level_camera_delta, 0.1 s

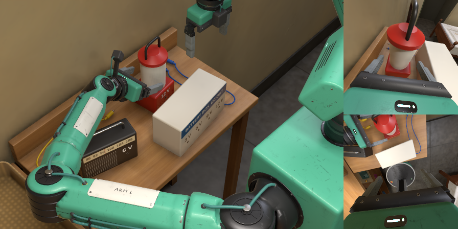R 97 977 1080, 0 100 0, 71 0 70, 110. L -69 1185 1148, 54 47 70, 80 0 -61, 96. Base. Camera 1311, 1 76 65, 100 -1 0

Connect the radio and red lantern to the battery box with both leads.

R500500500500500500500 L515513520 B500500500
